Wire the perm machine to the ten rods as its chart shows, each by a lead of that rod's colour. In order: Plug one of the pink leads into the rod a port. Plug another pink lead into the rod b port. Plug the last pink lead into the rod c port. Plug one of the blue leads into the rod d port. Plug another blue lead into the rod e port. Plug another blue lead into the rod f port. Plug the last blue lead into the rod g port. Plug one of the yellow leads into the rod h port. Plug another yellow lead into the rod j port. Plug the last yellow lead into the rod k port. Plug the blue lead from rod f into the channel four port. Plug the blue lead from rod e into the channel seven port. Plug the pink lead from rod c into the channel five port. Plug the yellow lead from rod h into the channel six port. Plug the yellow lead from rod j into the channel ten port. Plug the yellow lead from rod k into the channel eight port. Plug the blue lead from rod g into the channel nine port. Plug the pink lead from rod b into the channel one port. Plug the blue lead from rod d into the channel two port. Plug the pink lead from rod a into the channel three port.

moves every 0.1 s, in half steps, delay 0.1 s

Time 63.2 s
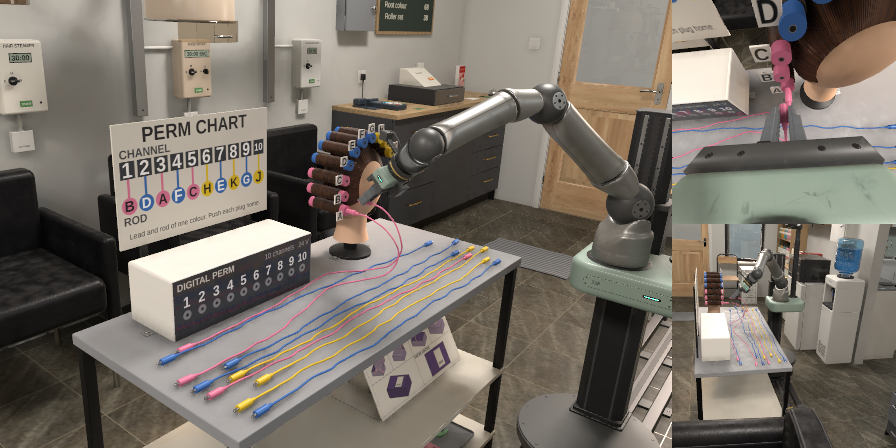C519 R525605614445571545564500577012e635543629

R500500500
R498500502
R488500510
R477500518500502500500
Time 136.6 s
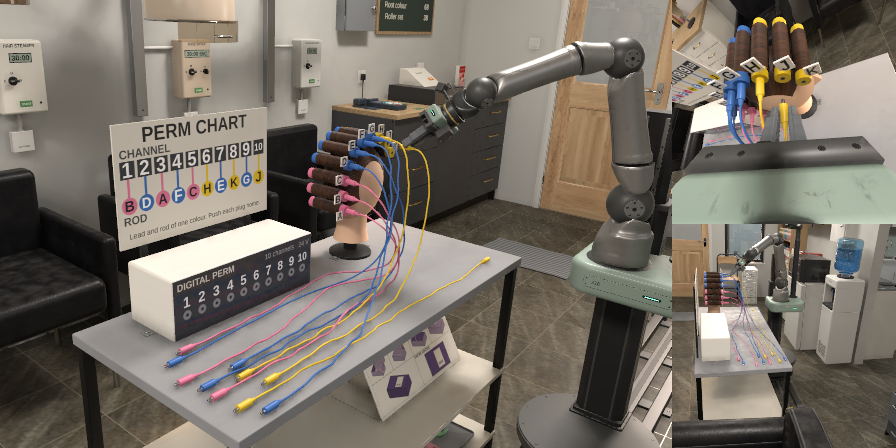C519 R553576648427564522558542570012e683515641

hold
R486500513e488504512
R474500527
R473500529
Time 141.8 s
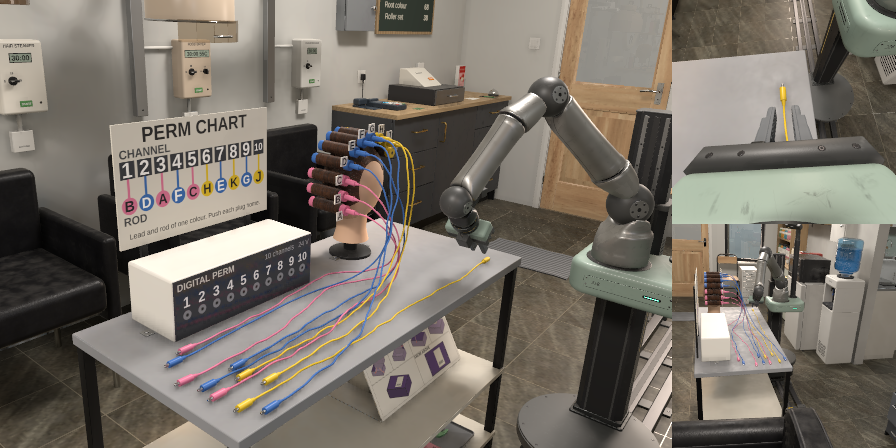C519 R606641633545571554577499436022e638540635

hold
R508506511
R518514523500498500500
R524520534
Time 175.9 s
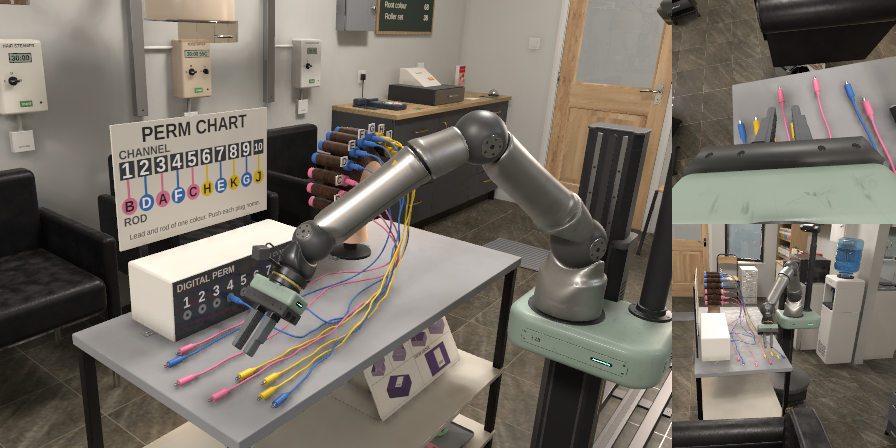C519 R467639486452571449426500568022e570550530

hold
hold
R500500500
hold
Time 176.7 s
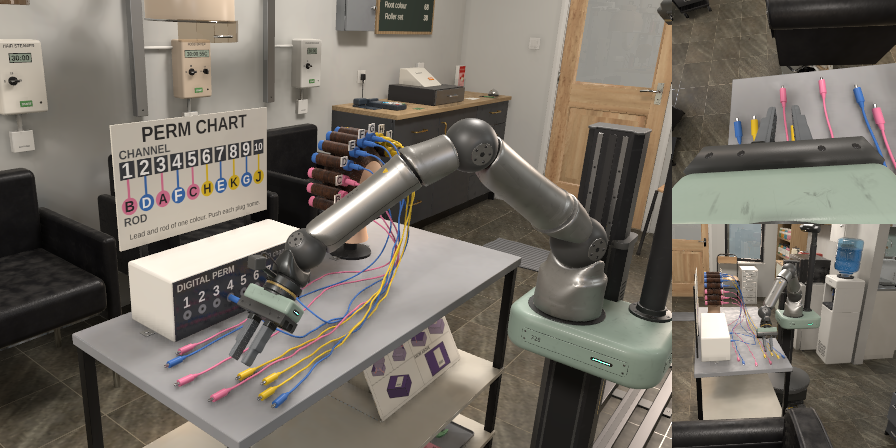C519 R465643483454571446424500565022e567553529

R471522463
R474524468
R479524475
R487520484500500502500
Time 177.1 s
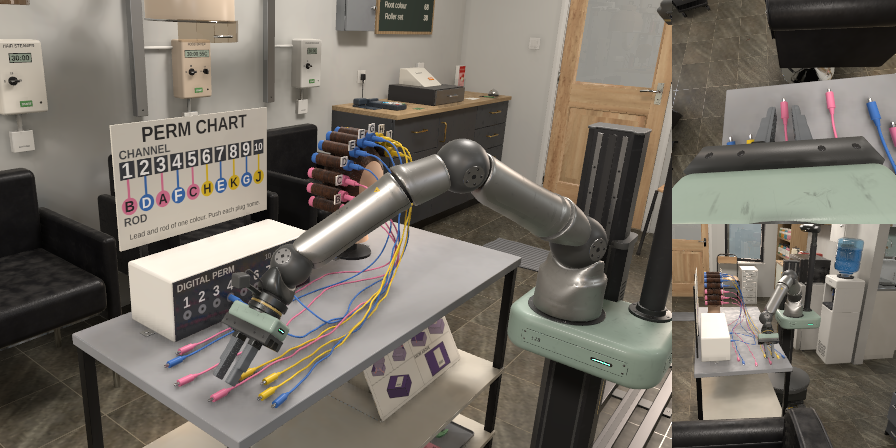C519 R459648477454571446424500565022e563562525

R493518493
R498516498
R498516498
hold
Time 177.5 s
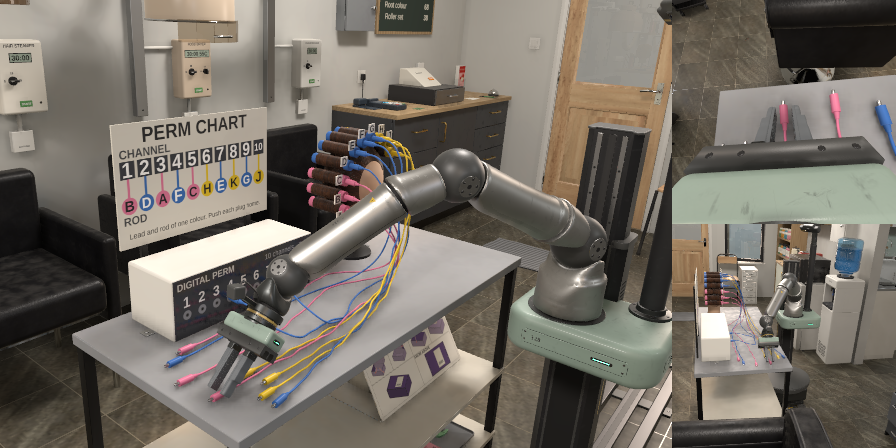C519 R458652475454571446424499565022e561565524

R500502500
hold
R500500500500500500478
R500500500
hold
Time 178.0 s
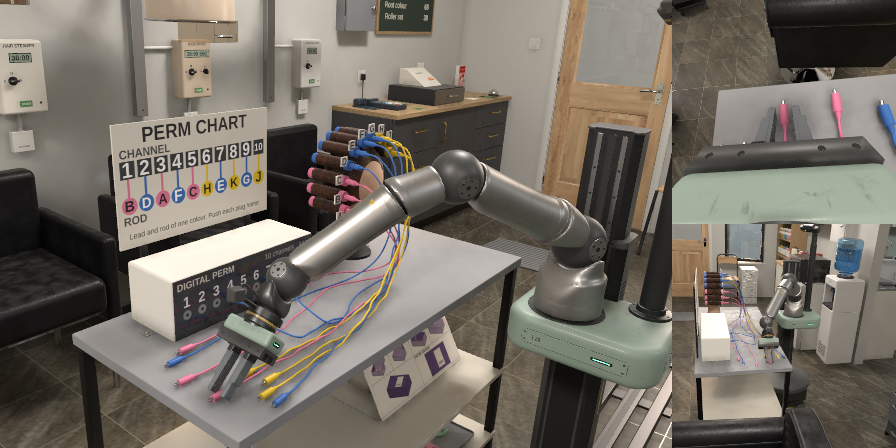C519 R458653475454571446424499565012e561565524

hold
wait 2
R500486500500506500500
R500468502500516500500
R500446502500524500500
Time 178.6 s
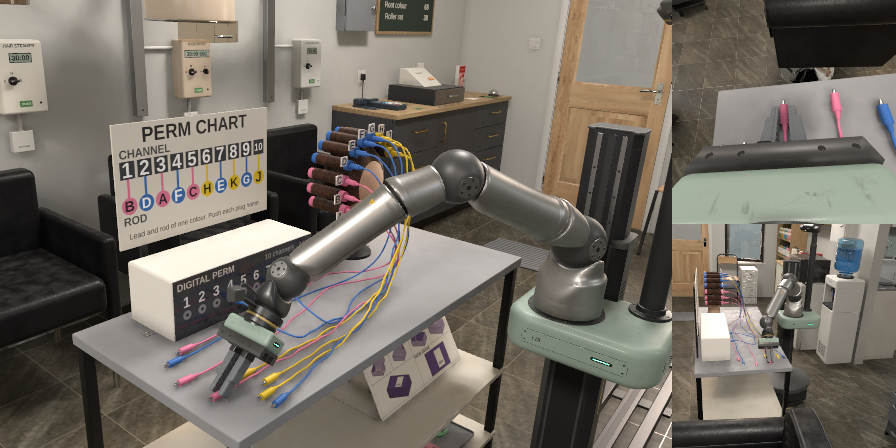C519 R458650475452570448426500567012e564563523

R501438506500532500500
R503442518500536500500
R508452533500538500500
R512470553502538500500
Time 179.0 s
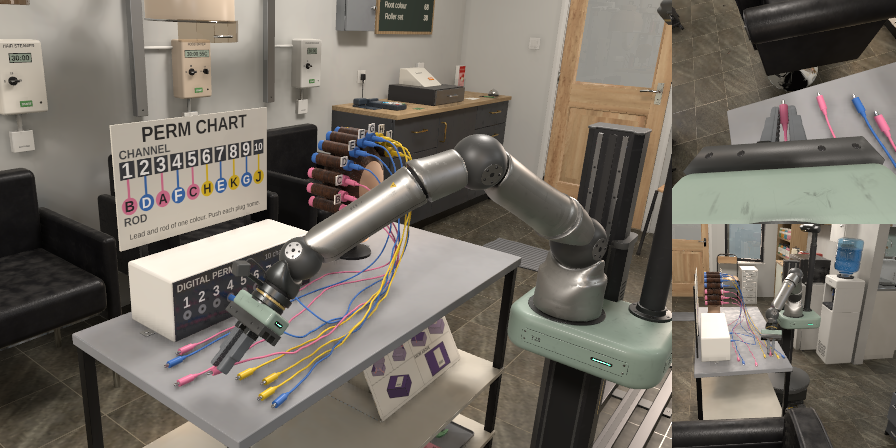C519 R459638478441570461445500583012e573554517

R518486566502538500500
R520496576500538500500
R523498579500538500500
R523502579502538500500
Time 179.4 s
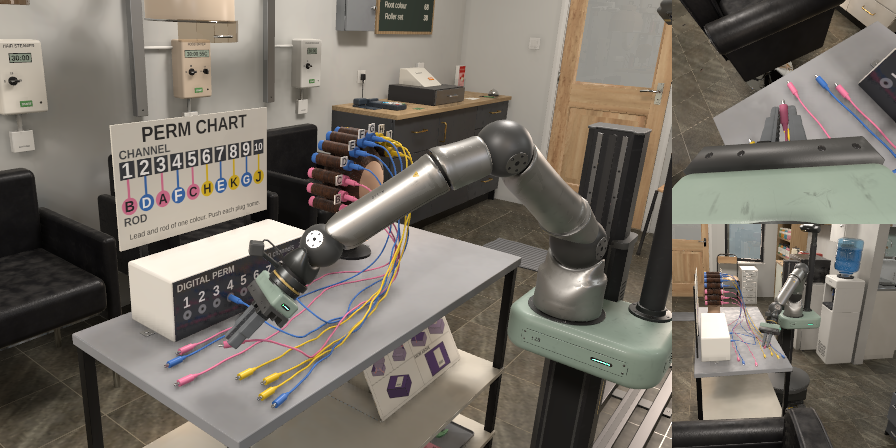C519 R463635493432570479471500596012e581547513

R522504577502538500500
R522502577500538500500
R523502579500540500500
R525502579502540500500
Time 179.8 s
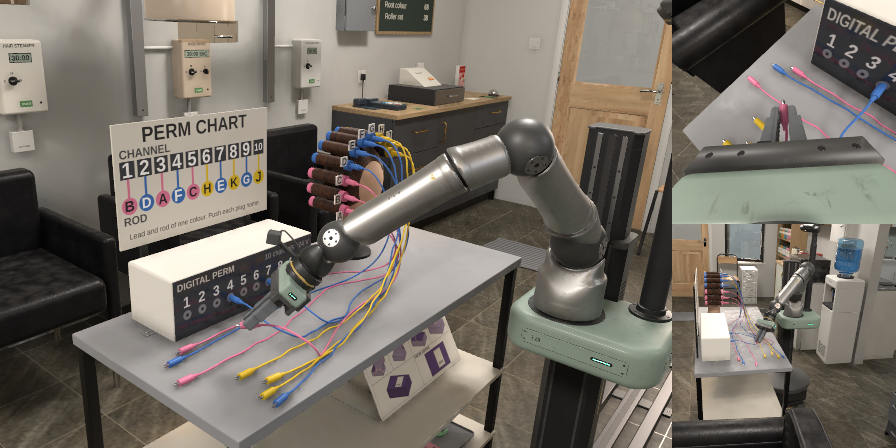C519 R468635511429570499500500600012e588549504

R524502577502538500500
R523500579500538500500
R523500579500538500500
R518504576502538500500
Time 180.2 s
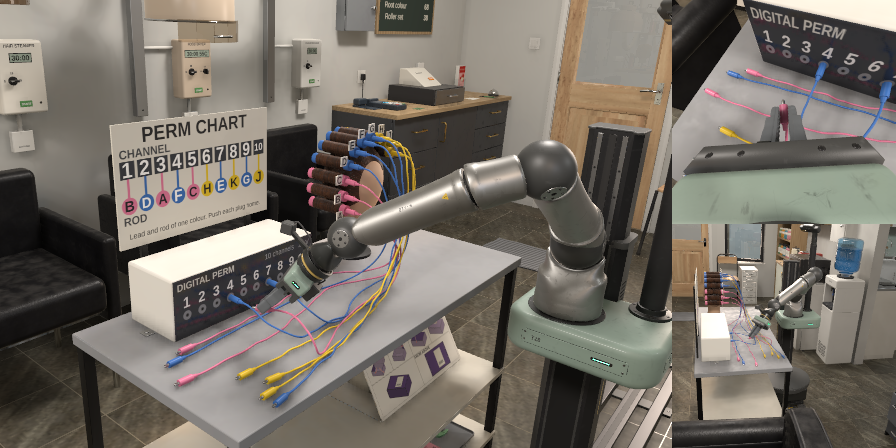C519 R473635528432570520529501596012e593558493

R507510572502538500500
R491518561502536500500
R477524551500534500500
R474526535500528500500
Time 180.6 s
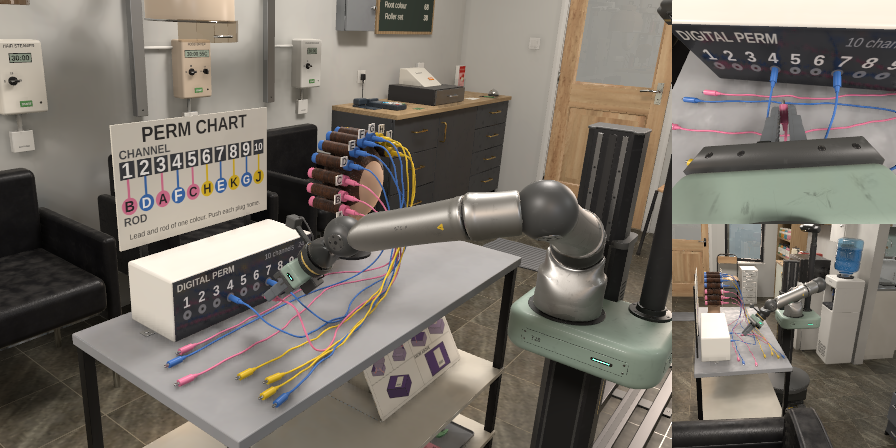C519 R473637543440570539554500584012e588577486

R478520522500518500500
R488510510500508500500
hold
hold
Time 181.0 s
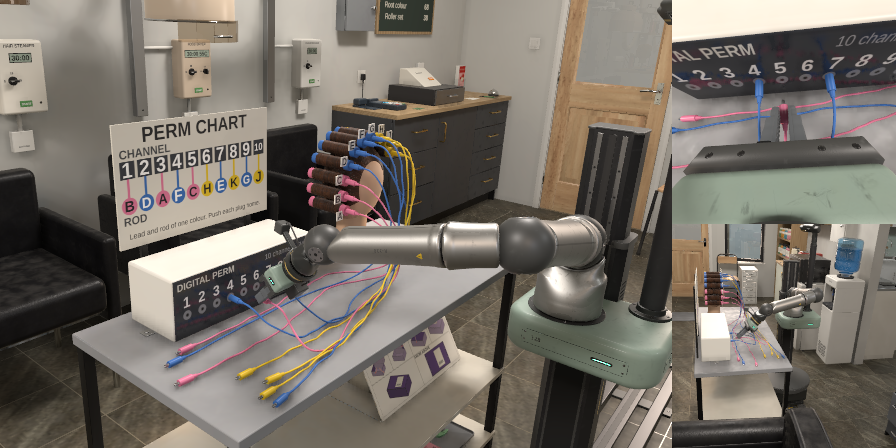C519 R469641547445570545564500577012e584584486

hold
R489502508
R477502516
R471502522
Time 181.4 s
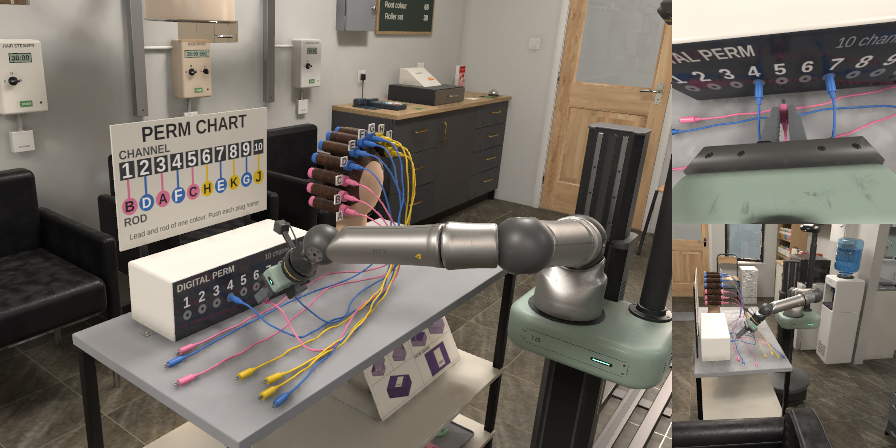C519 R468641548445570545564500577012e581585488

R475500521
R481500518
R486500513
R487500508
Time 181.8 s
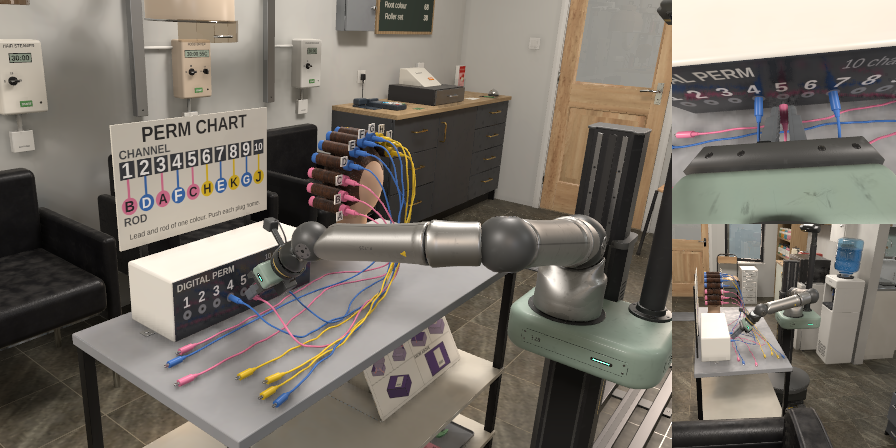C519 R463641553445570545564500577012e577585491

R487500508
R484500511
R482500513
R484500513
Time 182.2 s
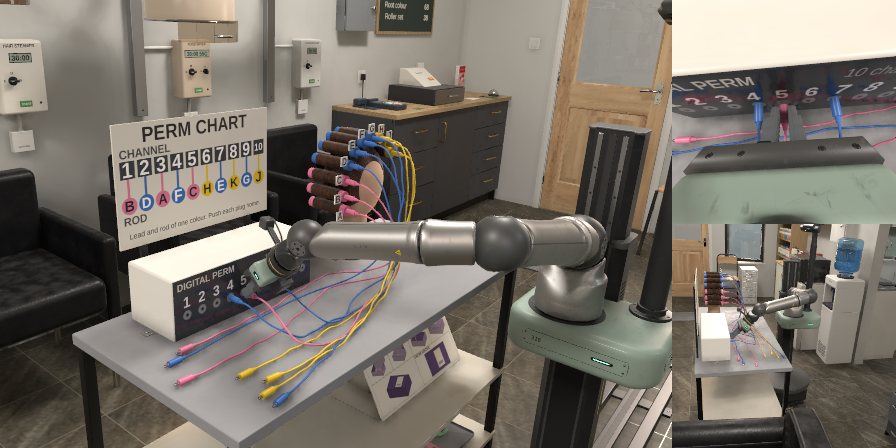C519 R461641554446571545564499577012e575586493

R491500506
R498500500
R504500497
R504500497
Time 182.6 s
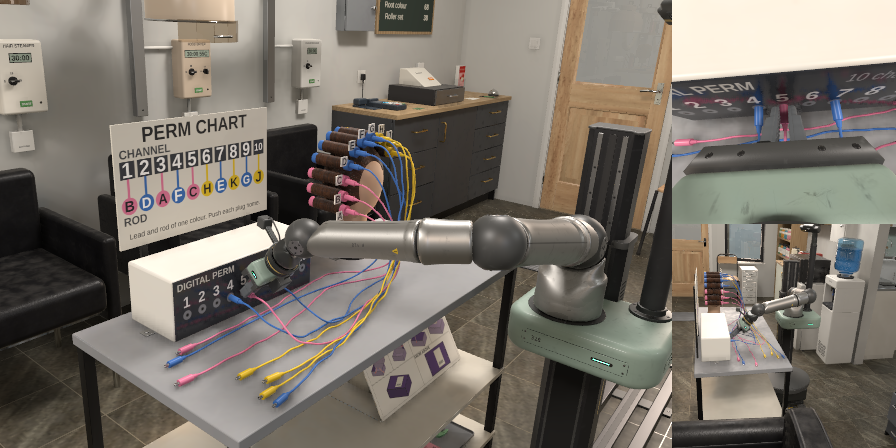C519 R461641554446571545564500577012e575586493

R504500497
hold
hold
R504500497498500498510
hold
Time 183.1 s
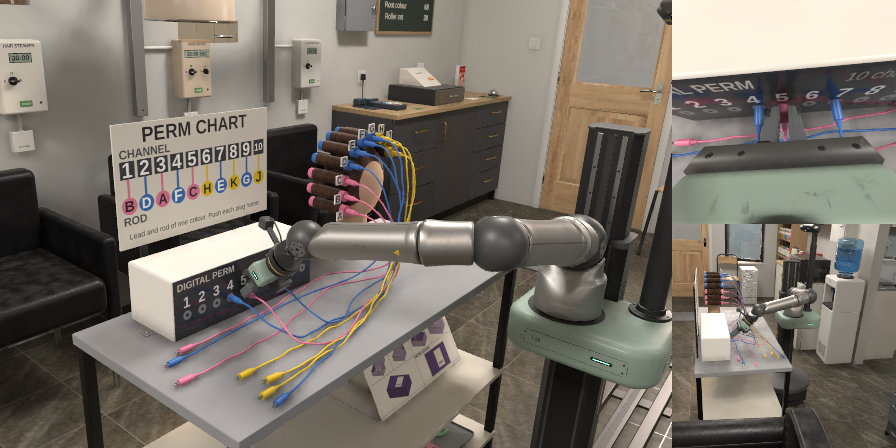C519 R461641554445570545564500577014e575586493

R504498497500500500500
hold
R505492495
R516480487
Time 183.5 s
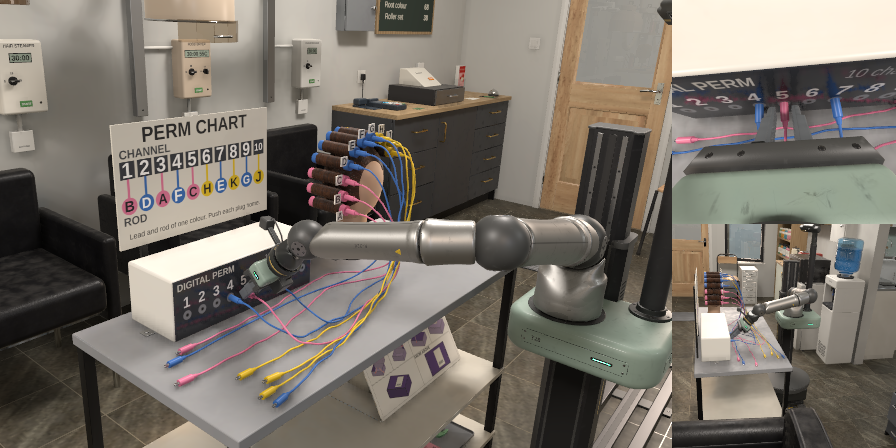C519 R461641553445571545563500577022e576585492

R532464474500496500500
R544454463500488500500
R541460460500478500500
R529480458500468500500e543414511
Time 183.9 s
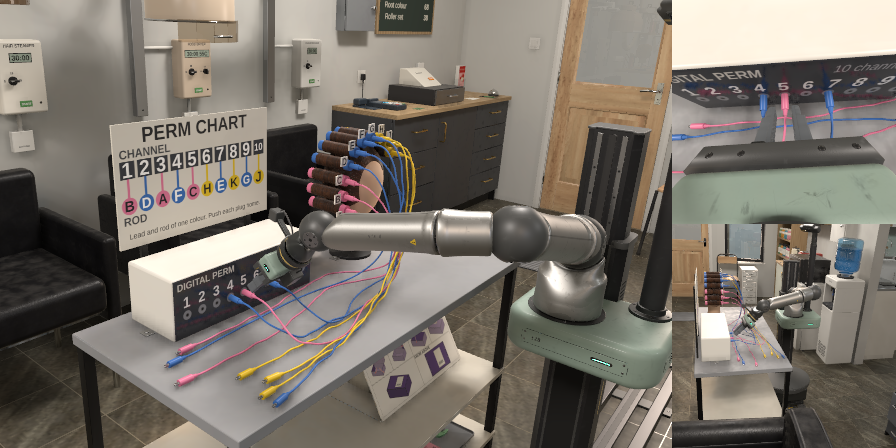C519 R469633547442570541558500581022e586574488

R515494459500464500500e528408531
R509500458500464500500e517410546
R506502454500464498500
R504502455500462498500
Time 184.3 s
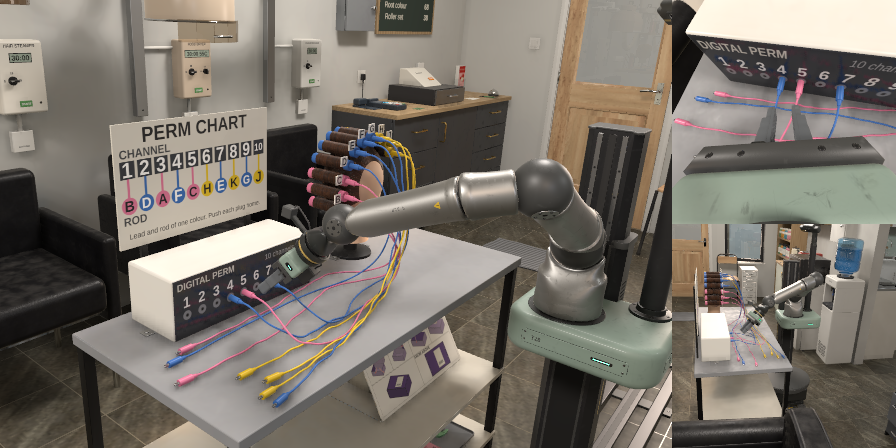C519 R472632538433570524534500594022e591554497

R504502455500462500500
R504502455500462500500
R504502455500464500500
R503498459498468500500
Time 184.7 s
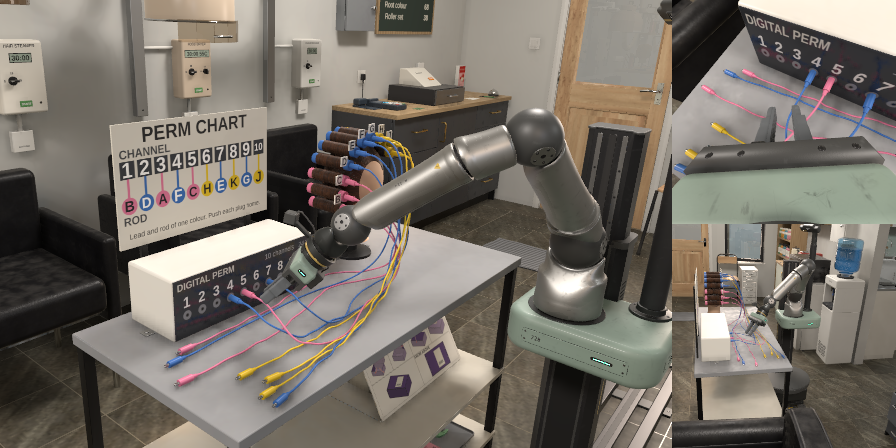C519 R473632527429571505506500600022e588538519

R503498463498470500500
R502500467500472500500e485486564
R502500469500474500500e497500507
R503502461500472500500
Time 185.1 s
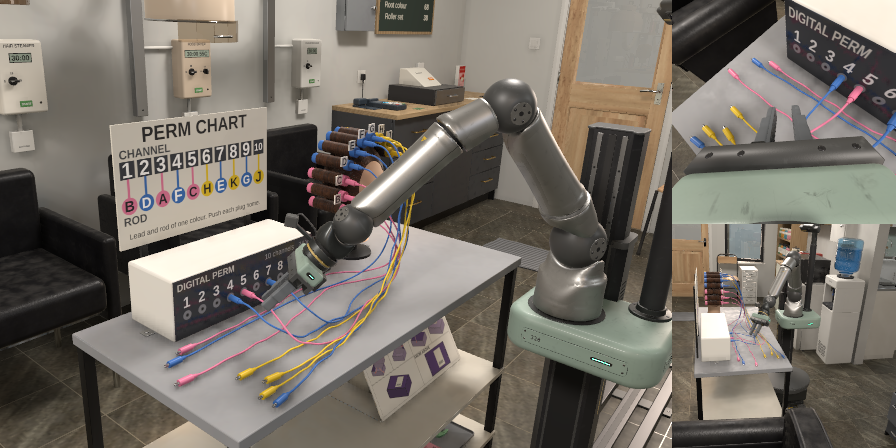C519 R474632520430571490486500599022e585534534

R502502465500470500500
R505502460500466500500
R505502452500462500500
R504504455500462500500
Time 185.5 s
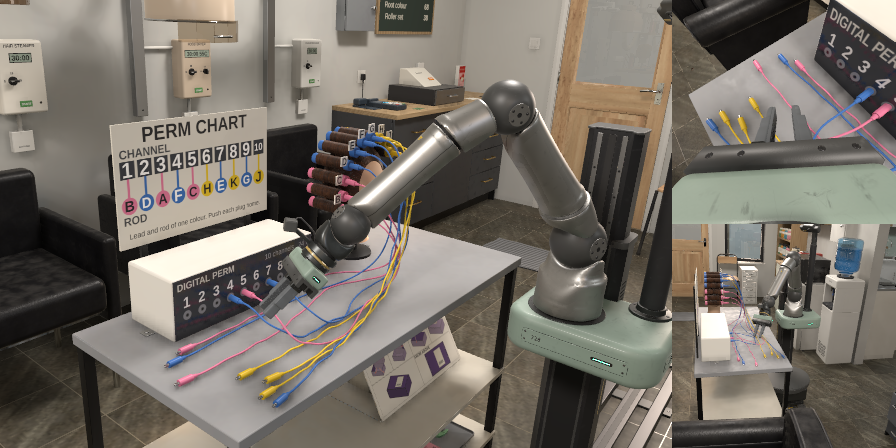C519 R475632511434571474462499593022e583535535

R503510463500462498500
R504518469498462498500
R503526481498464500500
R502534491500466500500
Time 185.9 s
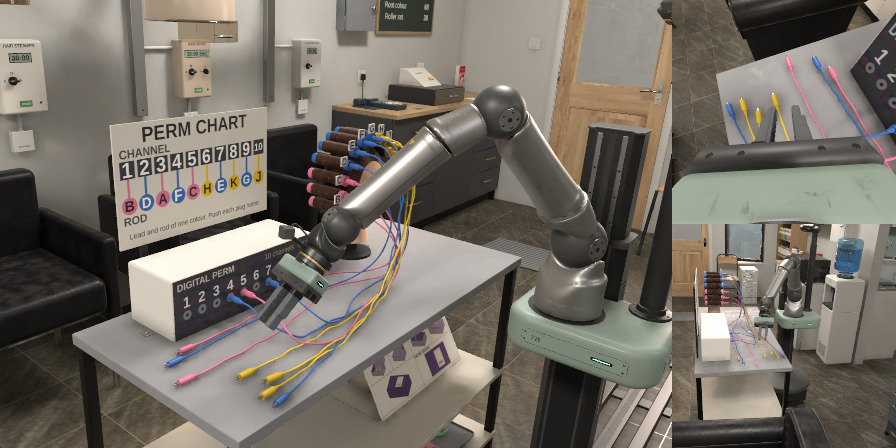C519 R475635503445571456437500578022e578538536

R502530498500472500500
R502524498500480500500
R502514500500488500500
R500506500
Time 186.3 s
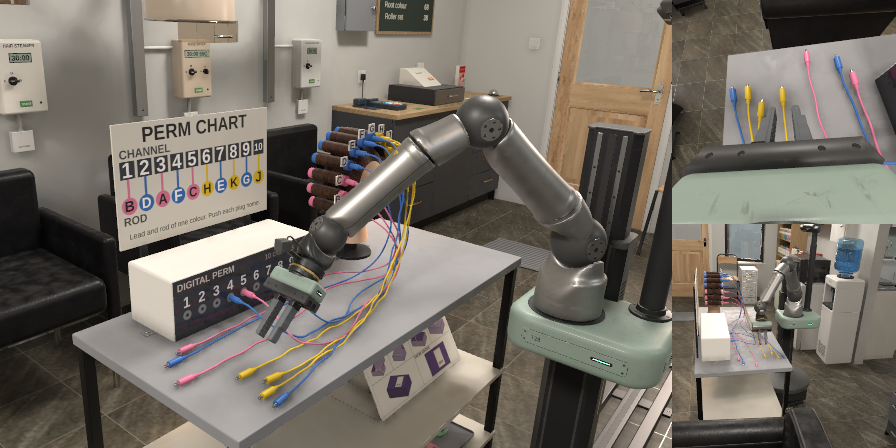C519 R476641502454571446424500565022e573543538

hold
hold
R490506490
R480514477
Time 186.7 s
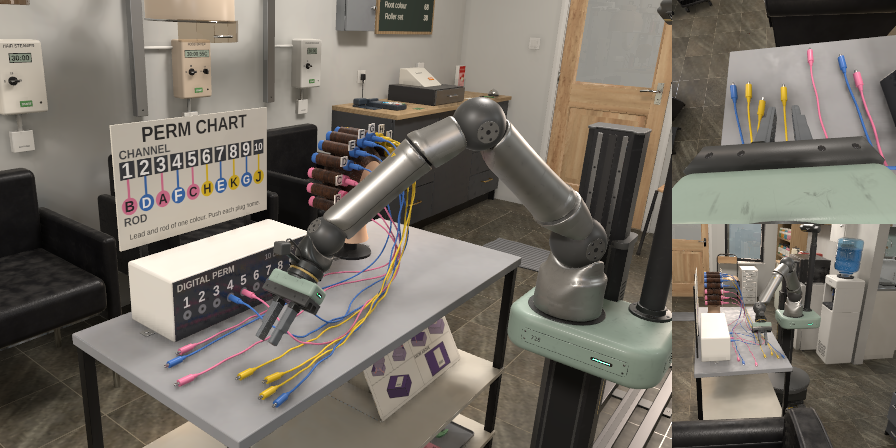C519 R476642502455571446423500564022e572544537

R473522466500502500500
R471522463
R474524468500502500500
R480524477
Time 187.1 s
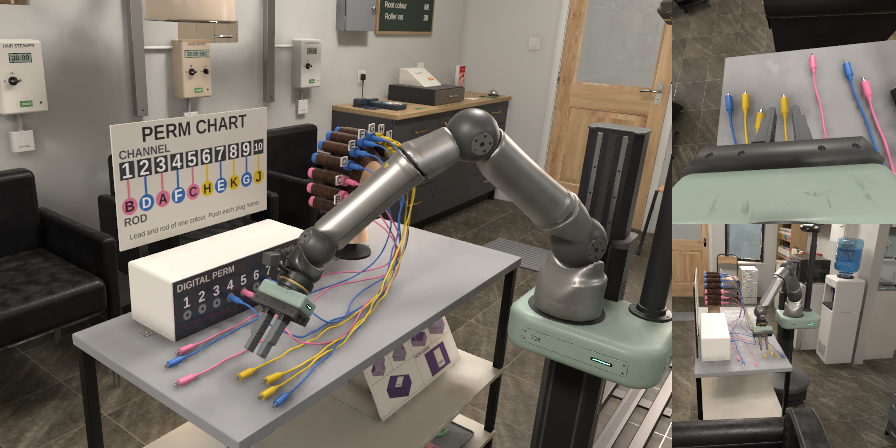C519 R470646495454571446424500565022e568550533

R487520486
R494518491
R497518496
R500516498
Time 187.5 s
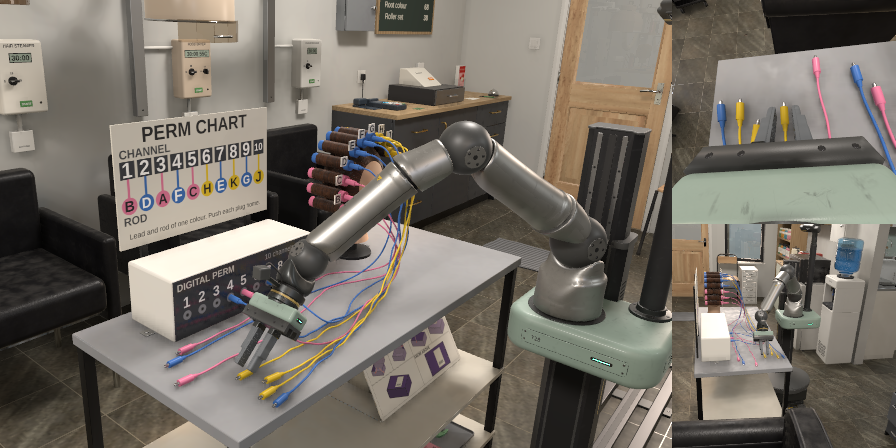C519 R467651492454571446424500565022e565554532

R500508500
hold
hold
R500500500500502500478
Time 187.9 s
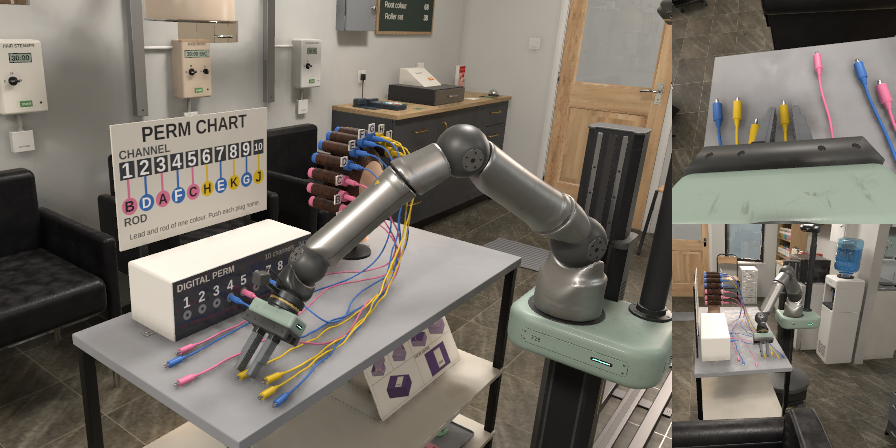C519 R467652492454571446424500565022e565555532

hold
hold
hold
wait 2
R500486500498506500500
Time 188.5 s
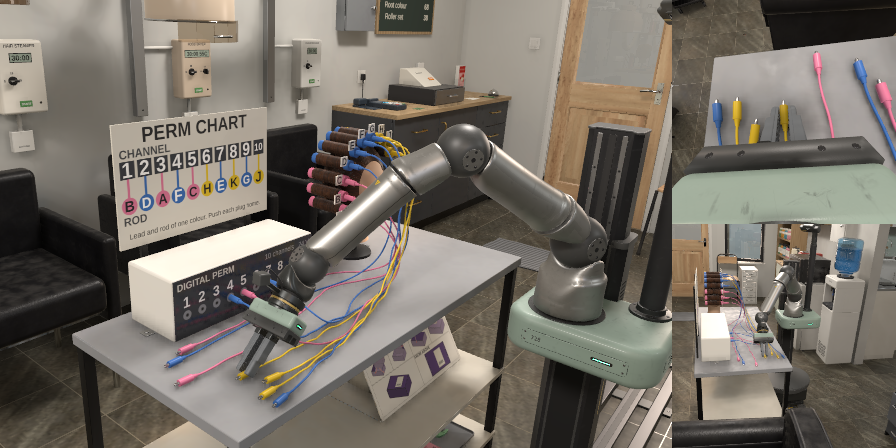C519 R467652492453571447425500566012e565555532

R500470500498514500500
R500452502500524500500
R499444504502532500500
R501442514502536500500
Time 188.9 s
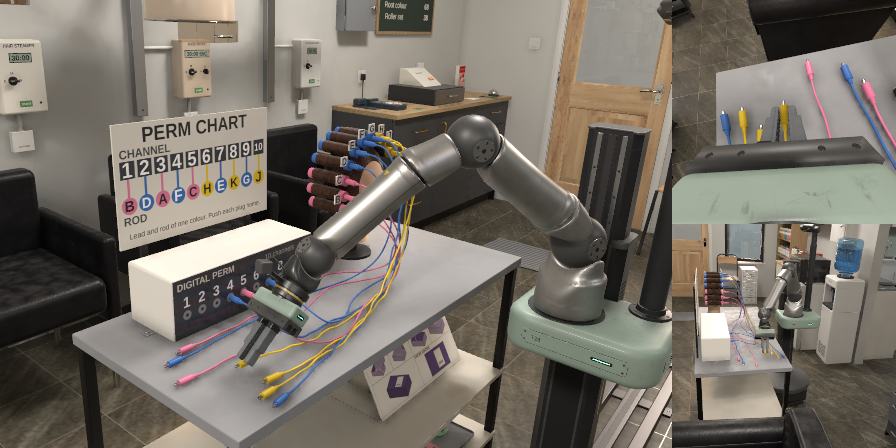C519 R467643493445570455437500578012e571548529

R504452524500538500500
R509466539500538500500
R514482554500538500500
R518494564500538500500
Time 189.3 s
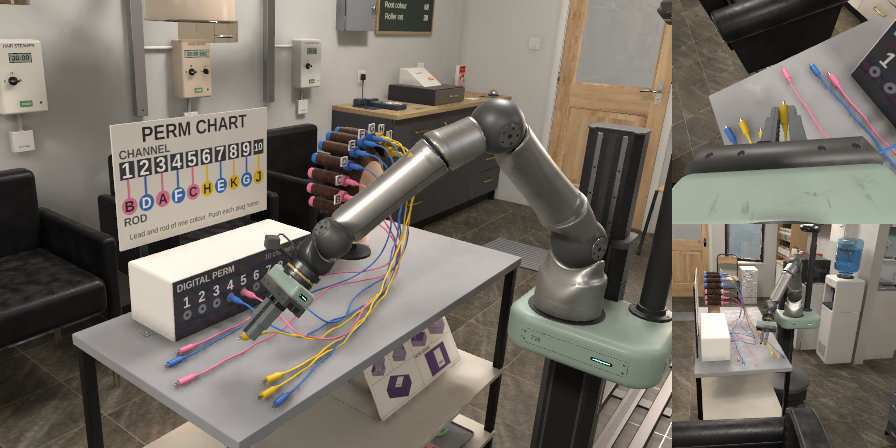C519 R469635501435570472462501592012e580540527

R519498570502538500500
R521500569502538500500
R521502569500538500500
R521504571500538500500
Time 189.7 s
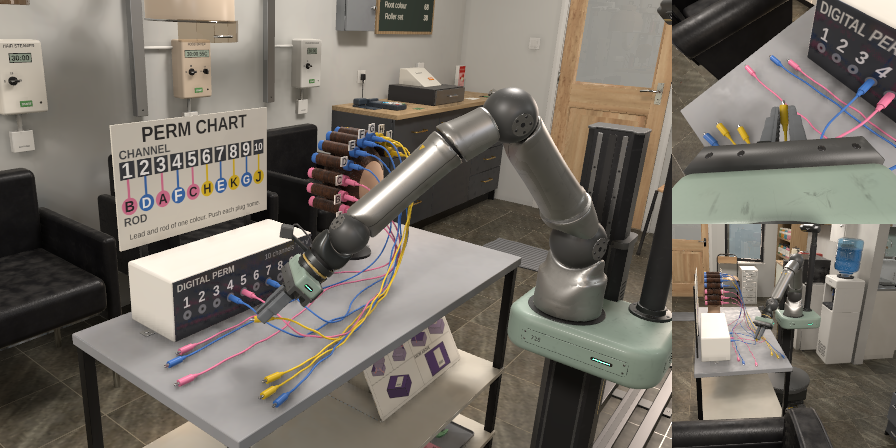C519 R473635516430571493490500600012e585536527

R521502571500536500500e519494484
R521500571500536500500e515494493
R521502571502538500500e509494502
R521502571502538500500
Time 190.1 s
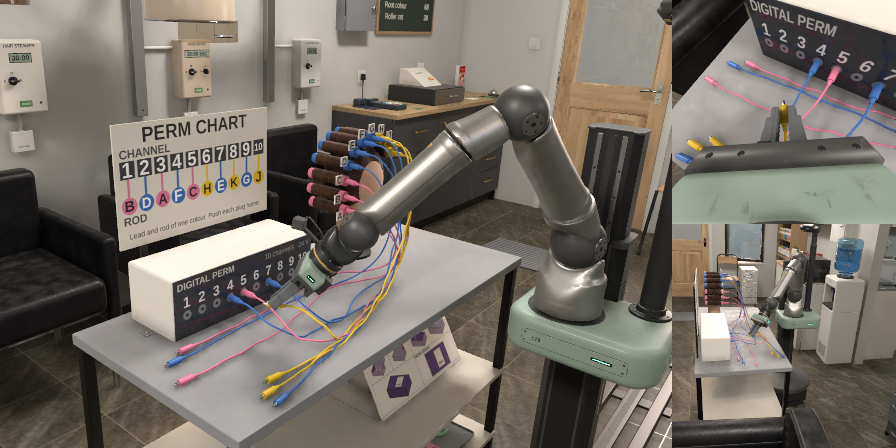C519 R478635532430571513519500598012e588535525

R521502569500538500500
R512506567500538500500
R501510563500538500500
R487520553500536498500
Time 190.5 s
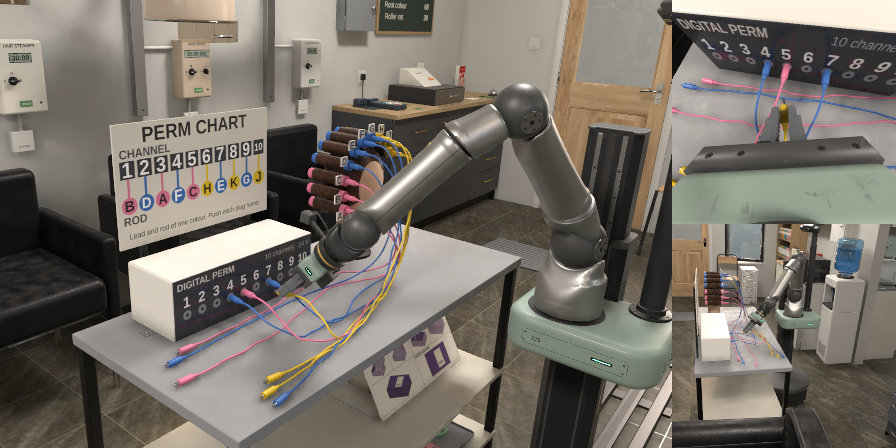C519 R480636547437571532546501589012e586535527

R475526543502534500500
R473524529500526500500
R479516518500516500500
R490506510500508500500
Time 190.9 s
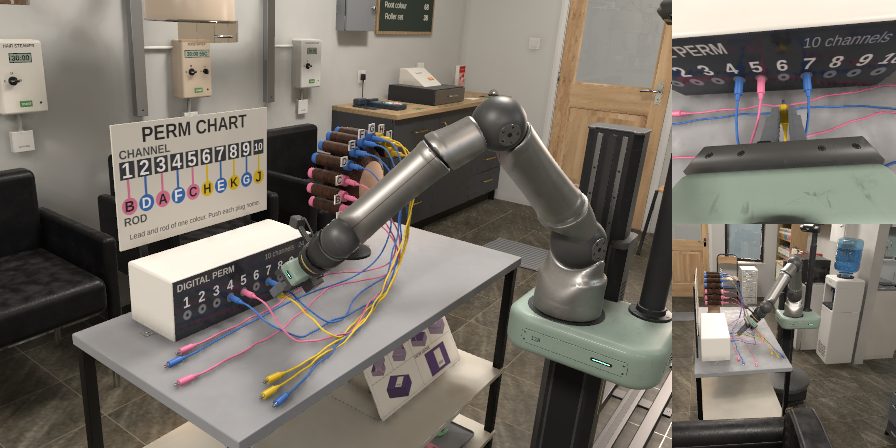C519 R476641554445571544563500578012e578542528

hold
hold
hold
R487500508
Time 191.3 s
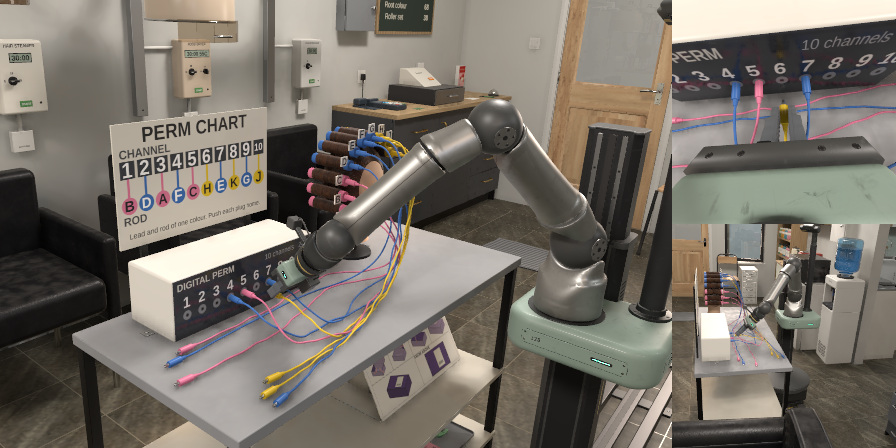C519 R475641554446571545564500577012e577542528

R475500519
R472500523
R476498523
R481500518
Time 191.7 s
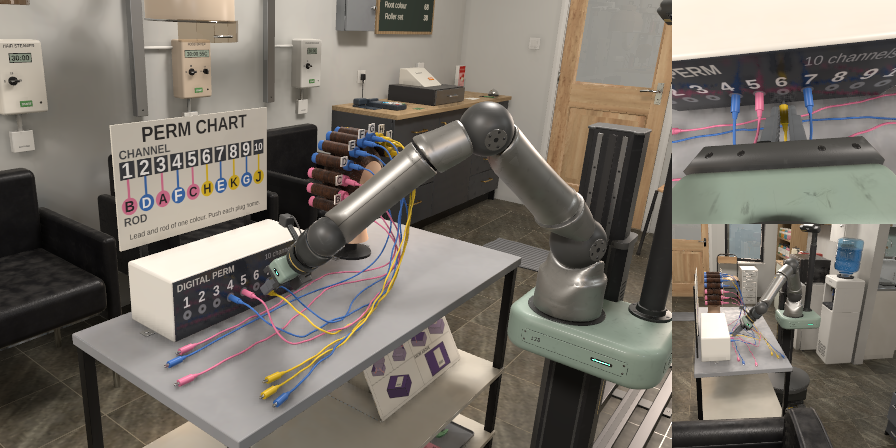C519 R470641559446571545564500577012e574544532

R486500511
R487498508
R486498511
R482498513
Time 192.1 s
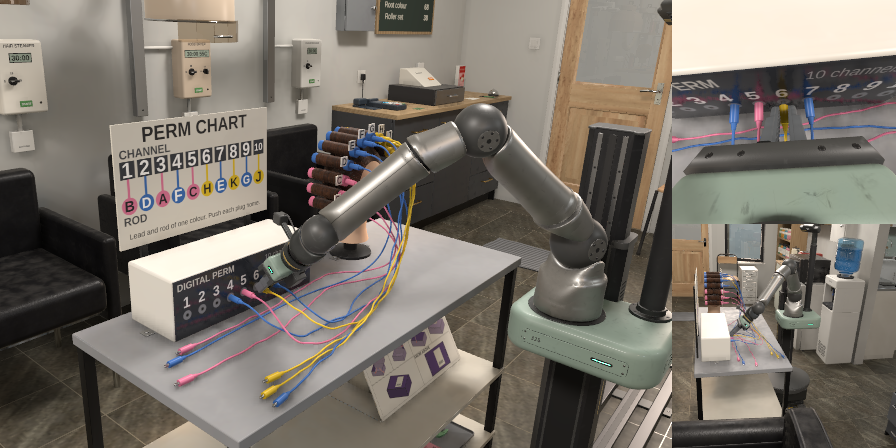C519 R468641561446572545564500577012e572545534

R480500514503498504500
R482500513
R489498508
R496498503
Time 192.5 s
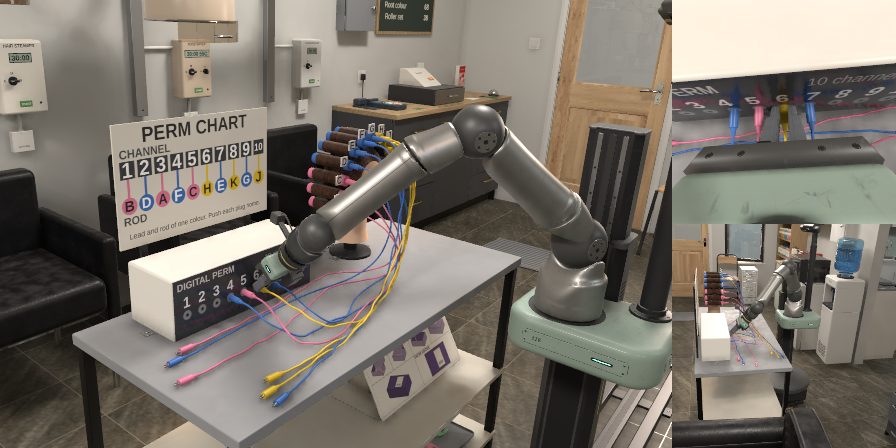C519 R466641562446571545564500577012e571546535

R502498498
hold
R502498498
hold
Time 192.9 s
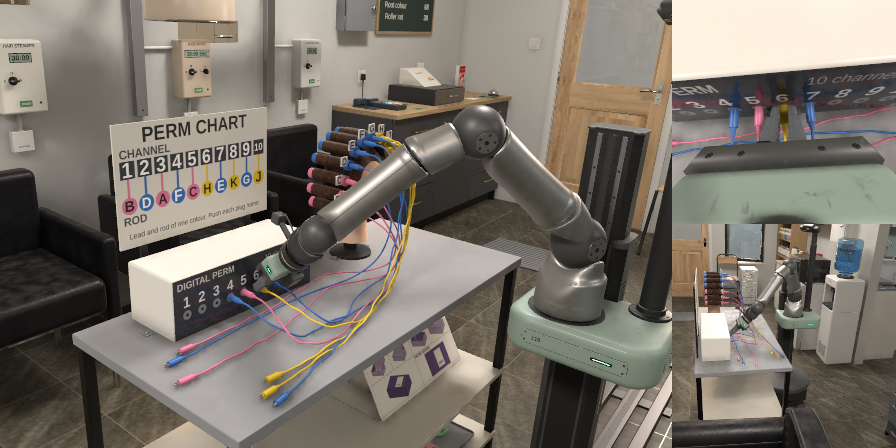C519 R467641562445570545563500577012e572546533

R502498498500500500500
hold
R502498498500500500510
hold
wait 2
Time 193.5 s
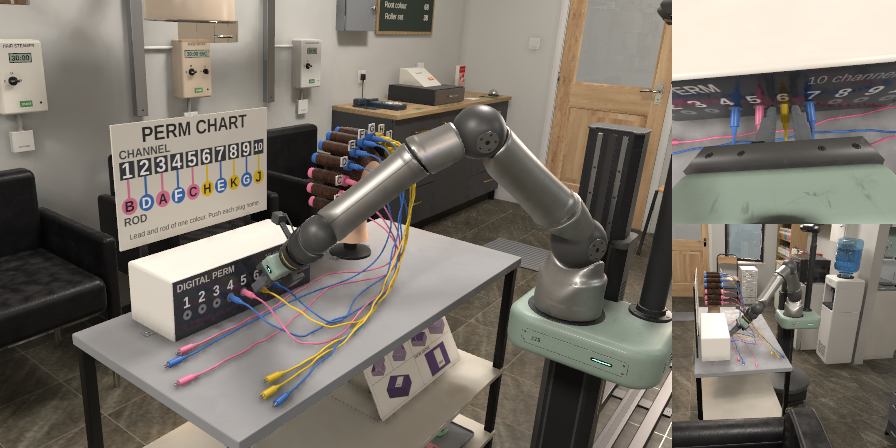C519 R467641561445570545563500577022e572546533

R504498499
R513486492
R523472480
R539458466500492500500
R549454456500484500500
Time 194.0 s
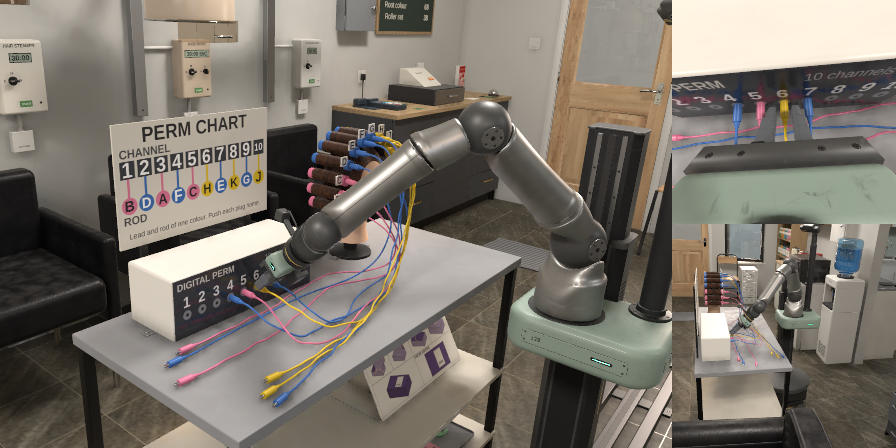C519 R470637558445570544563500578022e578540532

R544468449500474500500
R527490446500466498500
R518500444500464498500
R515502440500462500500
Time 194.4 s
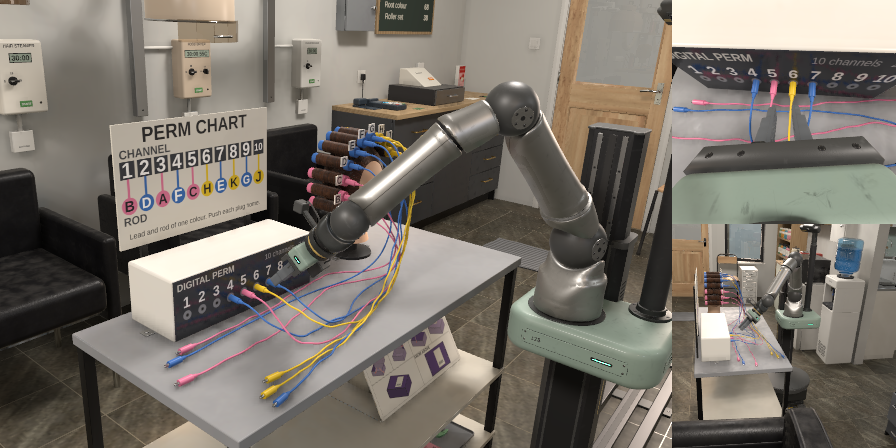C519 R479631547437571531544500590022e587533532

R515504436500462500500
R513502439500462500500
R513502439500462500500
R515504438500464500500
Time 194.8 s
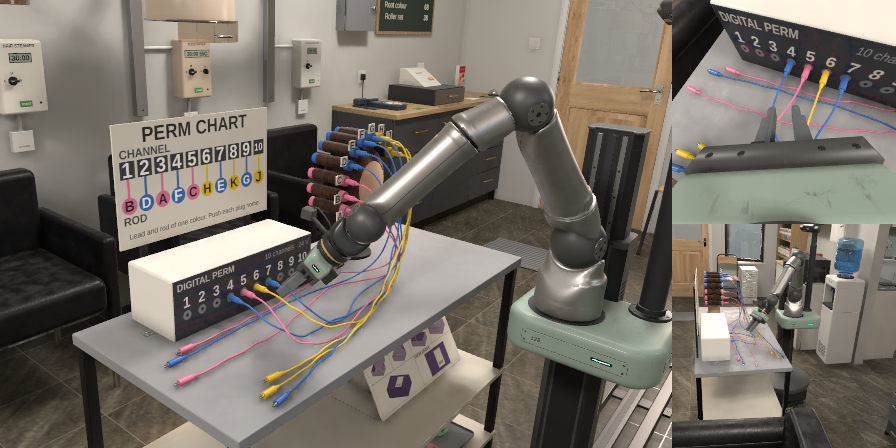C519 R482631533430570512516500599022e593532525

R515502438500464500500
R515500436500462500500
R512500441500462500500
R513502439500462500500e507506482
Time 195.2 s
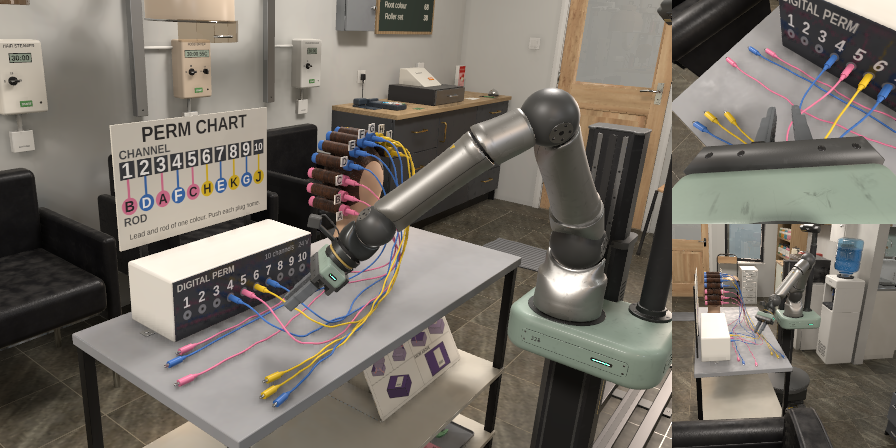C519 R485632519430571492488499599022e598536514

R515502438500462500500
R515504438498462500500
R514508445498462500500
R513514451500462500500
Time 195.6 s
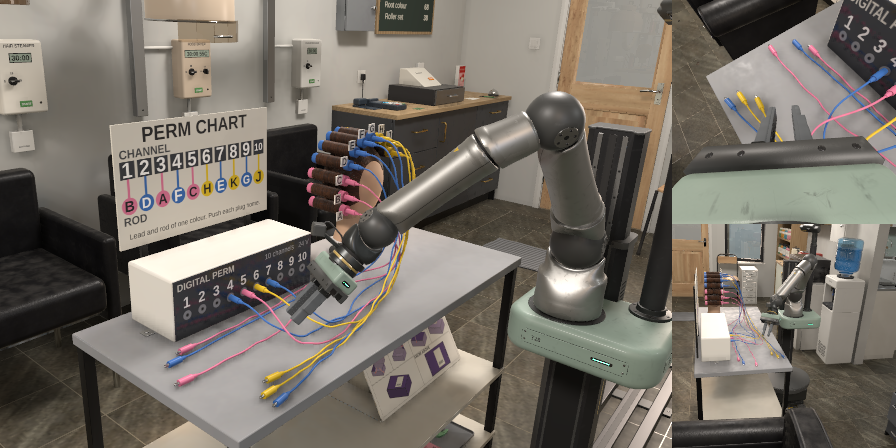C519 R488633506435570472460500592022e597537512

R508526466500464500500
R505536481500466500500
R502534491500474500500
R504526497500482498500
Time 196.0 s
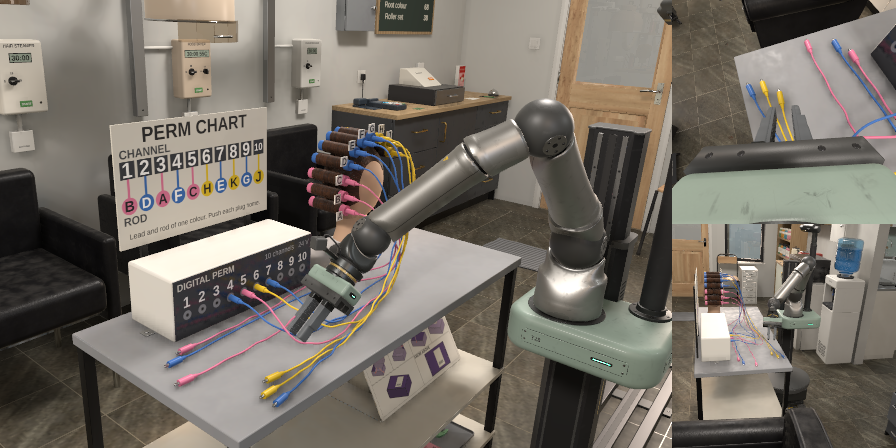C519 R490639499445571456437499578022e591541511

R502514500
R498504500498498500500
hold
hold
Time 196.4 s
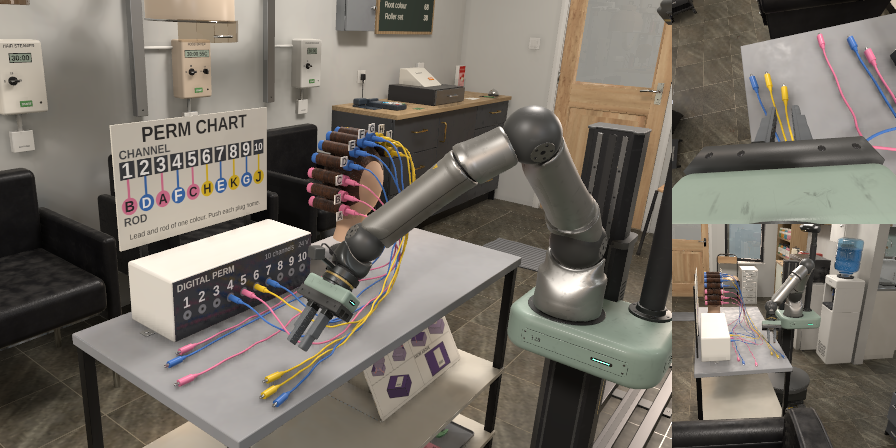C519 R490641499447570452433500574022e589543511

R490508490502498500500
R478516480
R469522473500498500500
R464524470500498500500
